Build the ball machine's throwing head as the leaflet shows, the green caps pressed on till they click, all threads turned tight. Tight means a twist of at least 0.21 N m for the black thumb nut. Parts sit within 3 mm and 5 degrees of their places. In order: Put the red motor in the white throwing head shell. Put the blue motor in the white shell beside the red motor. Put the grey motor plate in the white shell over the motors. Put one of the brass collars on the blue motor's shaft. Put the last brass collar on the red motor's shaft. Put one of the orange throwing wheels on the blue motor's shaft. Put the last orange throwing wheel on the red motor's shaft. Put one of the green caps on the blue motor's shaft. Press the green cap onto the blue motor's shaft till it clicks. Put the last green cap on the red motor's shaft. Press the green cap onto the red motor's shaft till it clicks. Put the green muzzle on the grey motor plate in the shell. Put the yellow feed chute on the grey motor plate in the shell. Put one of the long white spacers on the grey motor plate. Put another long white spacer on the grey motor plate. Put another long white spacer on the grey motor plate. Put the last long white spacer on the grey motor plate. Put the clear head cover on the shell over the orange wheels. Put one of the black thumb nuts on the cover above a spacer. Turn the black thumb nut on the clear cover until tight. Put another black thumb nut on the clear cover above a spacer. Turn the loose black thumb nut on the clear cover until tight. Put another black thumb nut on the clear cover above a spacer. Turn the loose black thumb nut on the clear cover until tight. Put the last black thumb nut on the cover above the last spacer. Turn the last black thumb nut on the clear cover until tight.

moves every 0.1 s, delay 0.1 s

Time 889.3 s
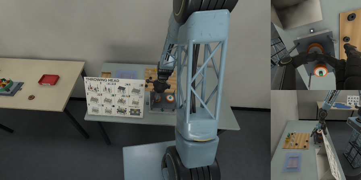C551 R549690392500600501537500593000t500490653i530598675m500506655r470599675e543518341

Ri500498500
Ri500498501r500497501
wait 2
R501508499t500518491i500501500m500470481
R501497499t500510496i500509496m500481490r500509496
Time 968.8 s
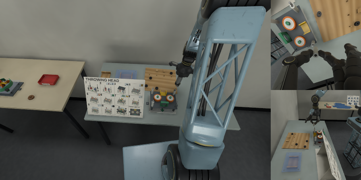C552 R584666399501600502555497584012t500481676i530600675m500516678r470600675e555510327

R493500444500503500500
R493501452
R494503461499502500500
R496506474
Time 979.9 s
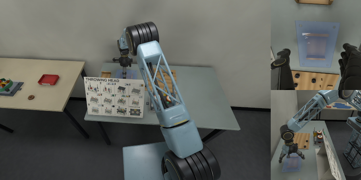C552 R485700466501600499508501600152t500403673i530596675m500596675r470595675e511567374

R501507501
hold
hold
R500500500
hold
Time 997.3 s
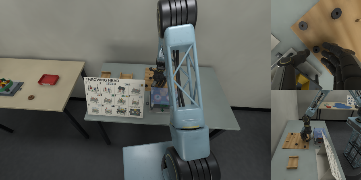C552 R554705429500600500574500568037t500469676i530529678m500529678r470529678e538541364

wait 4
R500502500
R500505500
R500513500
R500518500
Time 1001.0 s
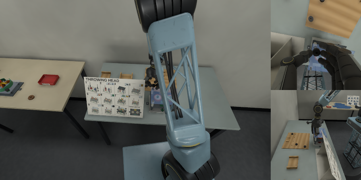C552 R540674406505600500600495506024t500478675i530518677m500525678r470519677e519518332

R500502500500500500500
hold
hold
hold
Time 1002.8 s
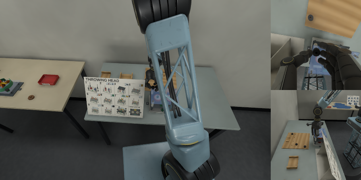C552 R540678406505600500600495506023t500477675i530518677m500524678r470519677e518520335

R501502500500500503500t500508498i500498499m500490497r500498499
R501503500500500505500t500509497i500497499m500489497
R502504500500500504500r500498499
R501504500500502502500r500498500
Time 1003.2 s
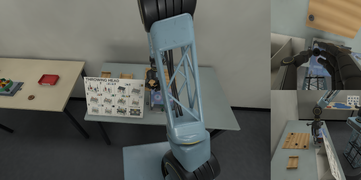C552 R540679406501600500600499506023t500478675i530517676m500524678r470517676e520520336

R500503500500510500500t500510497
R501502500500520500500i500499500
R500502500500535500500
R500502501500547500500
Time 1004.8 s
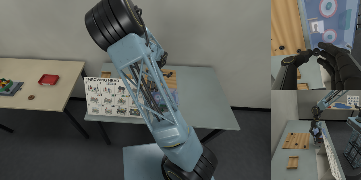C552 R540680407500600500472500404022t500478676i530514676m500523678r470515676e493532335

hold
Rt500507497i500501500m500491497
Rt500509497m500490497
Rt500510497i500499500r500499500
Rt500509497i500499500m500491498
Rt500504499m500496499
Rt500499500i500501500m500501500r500501500
hold
Rt500499500i500502500m500501500r500502500
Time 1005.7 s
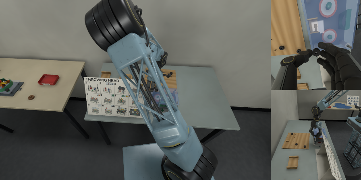C552 R540680407500600500472500404024t500477676i530515676m500524678r470515676e493532335

Rt500499500i500502500m500501500r500502500
Rt500498500i500504500m500503500r500504500
Rt500496500i500505500m500504500r500505500
Rt500495500m500503500
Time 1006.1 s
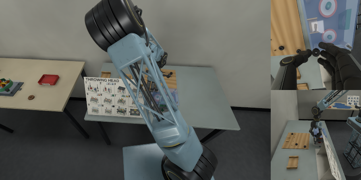C552 R540680406500600500472500404027t500475676i530517676m500525678r470518676e493532335

Rt500497500m500501500
Ri500505501m500499500r500504501
R500499500500492500500i500505501r500504501
R500498500500482500500r500504501
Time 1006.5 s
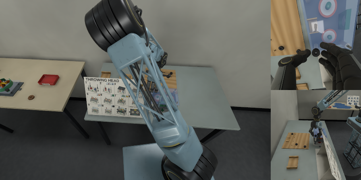C552 R540680406500600500472500404034t500471676i530521676m500528678r470522676e493532335

R500498500500469500500i500503501r500503501
R500498500500457500500i500502501
R500498500500451500500
R500499500500450500500
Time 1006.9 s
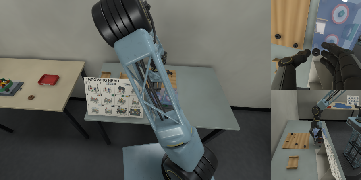C552 R540680406500600500514500401033t500471676i530526678m500527678r470526678e499528335

R500500499500450501500
R500500499500450501500
R500499500500449500500
R500499499500448500500
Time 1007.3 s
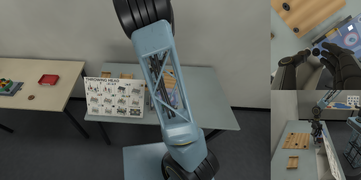C552 R540680406500600500577500436033t500471676i530527678m500527678r470526678e511523336

R500500499500453501500
R501500500500464501500
R500500500500477500500
R499499500500490500500
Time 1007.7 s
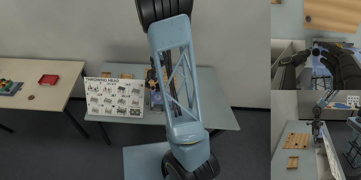C552 R540680406500600500600500497033t500471676i530527678m500527678r470526678e520520336

hold
R501500500
hold
R500500500500500500500
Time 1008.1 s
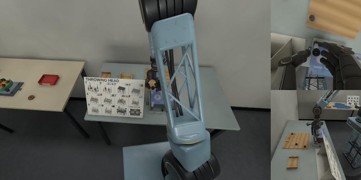C552 R540679406500600500600500506033t500471676i530527678m500527678r470526678e521520336

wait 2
Rt500504500i500497500m500497500r500497500
R500501499t500505500i500495500m500495500r500496500
Rt500505500r500496500
Rt500505500i500495500m500495500r500496500
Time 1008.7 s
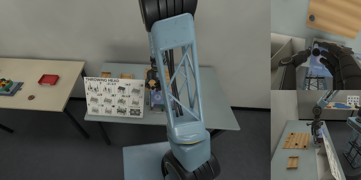C552 R540680406500600500600500506028t500473676i530525678m500525678r470525678e521520336

Rt500501500i500500499m500499500r500501500
R500500500t500504498i500499499m500498499r500499499
Rt500507497i500498499m500496498r500498499
Rt500509496i500496499m500495498r500496499
Rt500509497i500495499m500493498r500495499
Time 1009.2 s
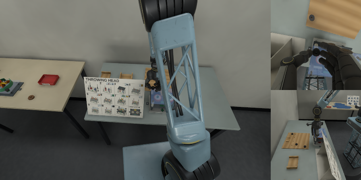C552 R540680406500600500600500506023t500477675i530520677m500523678r470521677e521520336

hold
hold
Rt500508498
R501500500500505500500m500492498r500499500
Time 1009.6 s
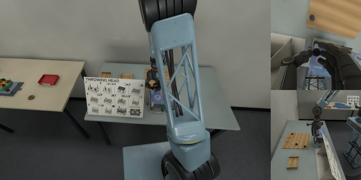C552 R540680406500600500600500506022t500478675i530517676m500523678r470517676e521520336

R501500500500515500500t500509497i500499500
R500500500500528500500t500510497m500491498r500498500
R500500500500542500500r500499500
R500500500500550500500i500498500r500498500
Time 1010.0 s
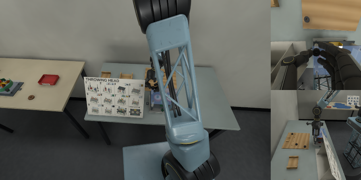C552 R540680406500600500597500477021t500479675i530516676m500523678r470516676e518520336

R500500500500553500500t500511497m500490498
R501500500500553500500
R501500500500552500500t500509497
R501501499499551499500t500506498i500502501m500493498r500502501
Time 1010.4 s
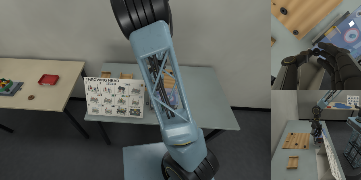C552 R540680406500600500555500416021t500479676i530514676m500523679r470515676e508524336

R501501499499550499500t500504498i500503501m500494498r500503501
R500501499500547500500t500502499i500504501m500495499r500504501
R500501499500538500500m500496499
R500500500500526500500m500495499e482511499
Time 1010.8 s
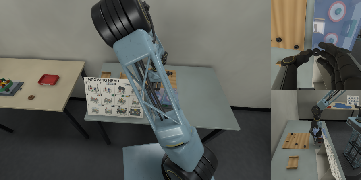C552 R540680406500600500488500401022t500477676i530517677m500523678r470518677e497529335

R500501500500513500500t500507498i500499500m500494498r500499500
Rt500510497i500497499m500492498r500498499
Rr500497499
hold
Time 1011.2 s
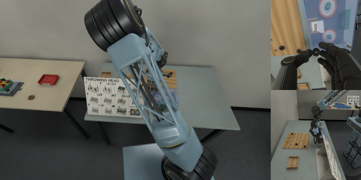C552 R540680406500600500471500404022t500478676i530516677m500523678r470517677e492532335

Rt500505498m500495499r500499500
Rt500501500i500501501m500499500r500501501
Rt500499500i500502501m500501500r500502501
Rt500499500r500503501
Rt500499500i500502500m500501500r500503500
Rt500499500i500503500m500501500
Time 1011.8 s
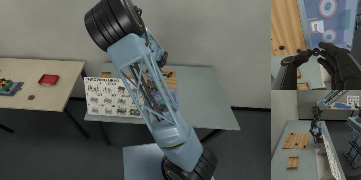C552 R540680406500600500471500404024t500476676i530517677m500524679r470517677e493532335

Rt500496500i500505500m500504500r500505500
Rt500494499i500508500r500506500
Rr500506500
Rt500497500i500505501m500500499
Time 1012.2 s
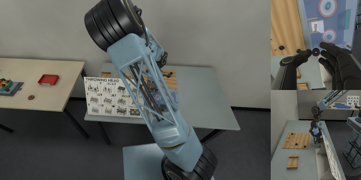C552 R540680406500600500472500404030t500473676i530521677m500527679r470522677e493532335

Rr500503500
Ri500502501r500502501
R500499500500496500500i500501500
R500499500500488500500
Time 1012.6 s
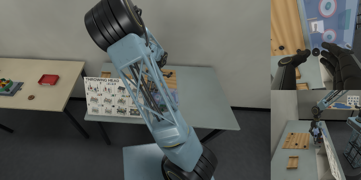C552 R540680406500600500472500404033t500470676i530526678m500527678r470527678e493532335

R500499500500476500500
R500499500500463500500
R500499500500453500500
R500500500500450500500
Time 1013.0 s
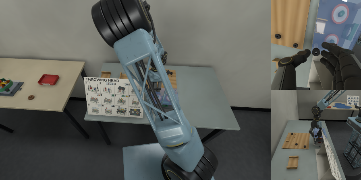C552 R540680406500600500513500401033t500470676i530527678m500527678r470527678e498529335

R500500499500450500500
R500499499500450501500
R500499499500450501500
R501500500500449501500
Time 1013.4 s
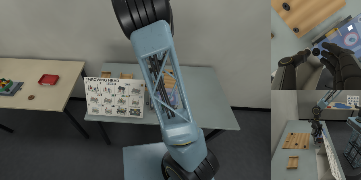C552 R540679406500600500577500436033t500470676i530527678m500527678r470527678e509524336

R500500500500449500500
R500499499500458500500
R500499499501470500500
R501500500500484501500
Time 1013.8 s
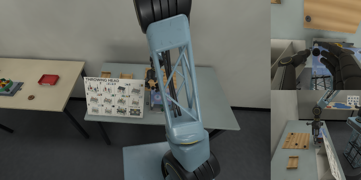C552 R540680406501600500600499497033t500470676i530527678m500527678r470527678e519520336

hold
hold
hold
hold
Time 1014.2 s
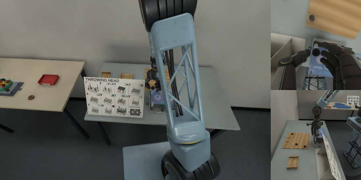C552 R540680406500600500600500506033t500470676i530527678m500527678r470527678e521520336

R500500500
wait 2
Rt500504500i500497500m500497500r500496500
Rt500505500i500495500m500496500r500494500
Rt500505500m500496500
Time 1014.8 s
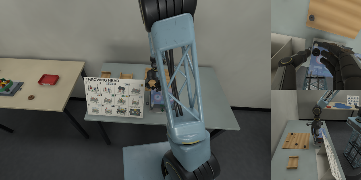C552 R540680406500600500600500506031t500472676i530526678m500526678r470526678e521520336

Rt500505500i500495500m500496500r500495500
Rt500501500i500500499m500499500r500499500
Rt500504498i500499499m500498499r500498499
Rt500508497i500498499m500496499r500497499
Rt500509496i500496499m500495498r500496498
Rt500510497i500495499m500493498r500496499
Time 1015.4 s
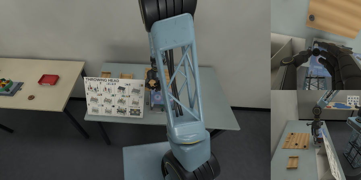C552 R540680406500600500600500506024t500476675i530521677m500524678r470520678e521520336

R500500500500499500500r500497499
hold
R501500500t500509497m500492498r500498500
R501500500500506500500t500510497i500498500m500491498
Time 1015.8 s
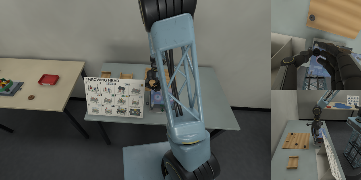C552 R540680406500600500600500506022t500478675i530517676m500524678r470516677e521520337

R501500500500515500500r500498500
R501500500500528500500m500491498
R500500500500541500500i500498500m500490498r500498500
R500500500500550499500i500499500
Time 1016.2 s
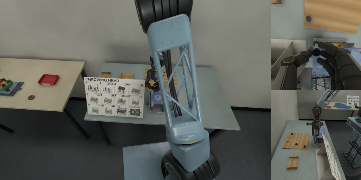C552 R540680406500600500599500485022t500478675i530515676m500523678r470514676e518521336

R500501500500553499500t500509497r500499500
R501501500500553500500t500507498i500501500m500492498r500501500
R501500500500552500500t500505498i500502500m500493498r500502500
R501500499500551500500t500503499i500503501m500494498r500503501
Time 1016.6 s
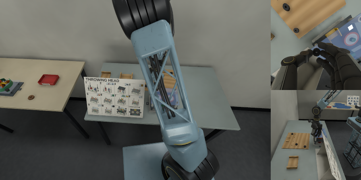C552 R540680406500600500563500422022t500479675i530514676m500523679r470513677e508524336

R500501499500551499500
R500501500500547500500m500494498
R501501500500538500500t500507498i500499500m500494498r500500499
R501500500499526500500i500499500m500493498
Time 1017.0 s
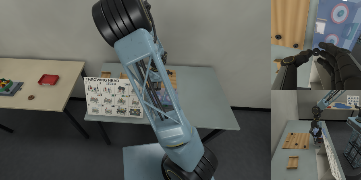C552 R540680406500600500495500400022t500477676i530517677m500523678r470516677e497529335

R500500500499513500500r500499500
Rt500507498
hold
hold
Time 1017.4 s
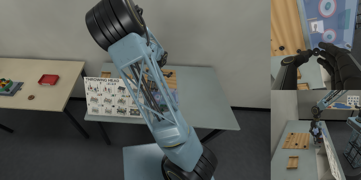C552 R540680406500600500471500404022t500478676i530516677m500523678r470515677e493532335

Rt500504499m500496499
R500500499t500501500m500499500
Rt500499500i500501500m500501500r500501500
hold
Rt500499500i500502500m500501500r500502500
Rt500499500i500502500m500502500r500502500
Rt500496500i500505500m500504500r500505500
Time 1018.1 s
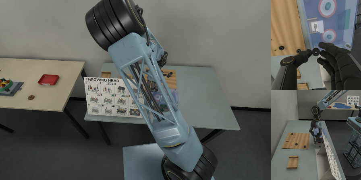C552 R540680406500600500471500404025t500475676i530518677m500524678r470516677e493532335

Rt500494500i500508501m500505500r500509501
Rt500494500i500508501m500503500r500509501
Rt500497500m500500499
hold
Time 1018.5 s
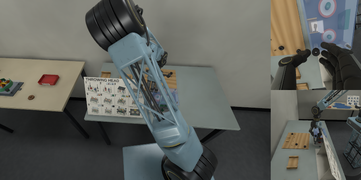C552 R540680406500600500471500404035t500470676i530525678m500528678r470524678e493532335

Rt500501500m500499500r500502500
R500500500500496500500i500501500
R500500500500487500500e503498499
R500499500501476500500
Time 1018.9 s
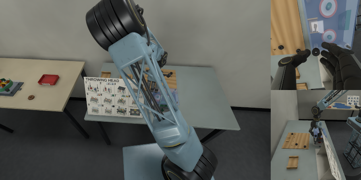C552 R540680406500600500476500403033t500470676i530526678m500527678r470527678e494532335

R500499500501463500500
R500499499500454500500
R500500499500450500500
R500500500500449500500
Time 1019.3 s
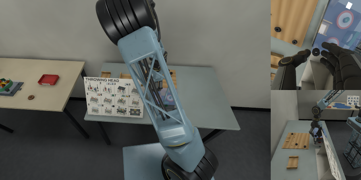C552 R540679406500600500531500405033t500471676i530527678m500527678r470527678e500527335

R500499500500449500500
R500499500500450501500
R500500499500449501500
R501500499500450500500
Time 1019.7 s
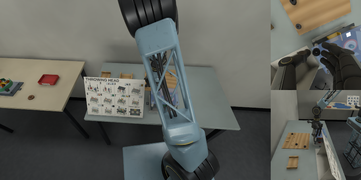C552 R540679406500600500587500451033t500471676i530527678m500527678r470527678e512522335

R500500499500458500500
R500500500500470500500
R500499500500484500500
hold
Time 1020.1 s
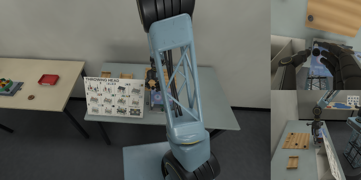C552 R540679406501600500600499504033t500471676i530527678m500527678r470527678e520520336

R500500499
hold
hold
hold
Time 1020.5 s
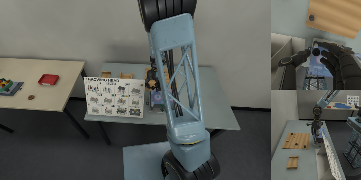C552 R540679406500600500600500506033t500471676i530527678m500527678r470527678e521520336

Rt500502500i500498500m500498500r500498500
Rt500506500i500495500m500494500r500495500
hold
Rt500506500i500495500m500494500r500495500
Rt500501499i500500499m500499499r500500499
Rt500505498i500499499m500496498r500499499
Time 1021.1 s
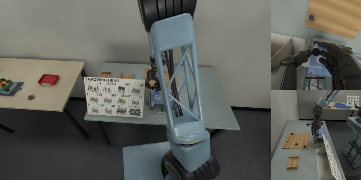C552 R540679406500600500600500505025t500476676i530522678m500524679r470522678e521520336

Rt500509496i500497498m500494497r500497498
Rt500512496i500495499m500492498r500495499
Rt500510496i500496499
R501500500500499501500t500510497i500497500m500491498
Ri500498500m500490497r500498500
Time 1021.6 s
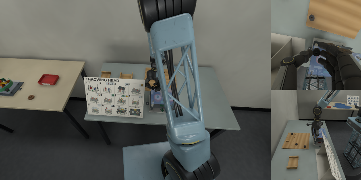C552 R540679406500600500600500506023t500478675i530518676m500524678r470518676e521520336

R501500500500500500500t500510497
R501500500500502500500r500498500
R501500500500510500500i500499500m500490498
R501500501500521500500i500499500
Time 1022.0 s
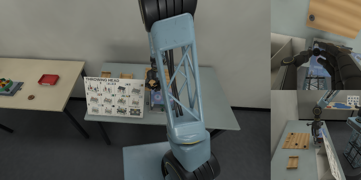C552 R540679406500600500600500504023t500478675i530516676m500524678r470516676e521520336

R500500501500535500500t500511496m500489497
R500500501500547500500i500499500r500499500
R501500500500552500500
R501501500500551499500t500510497
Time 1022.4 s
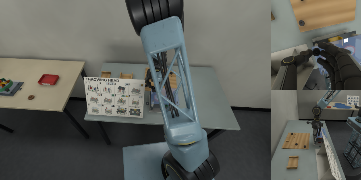C552 R540679406500600500587500451023t500478675i530515676m500524679r470515676e515521336

R501501500499551499500
R501500500500551500500t500509497m500490497r500501500
R501500500500551500500i500501500
R501501500500550500500t500508497
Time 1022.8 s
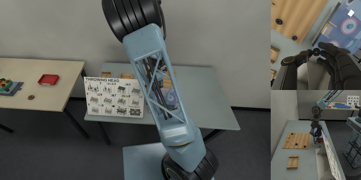C552 R540679406500600500531500405023t500478676i530515676m500524679r470515676e504526335

R501501500500543499500r500501500e473515500
R501500499500534500500
R500501499500520500500t500509497
R500501499499508500500t500510497i500499500r500499500
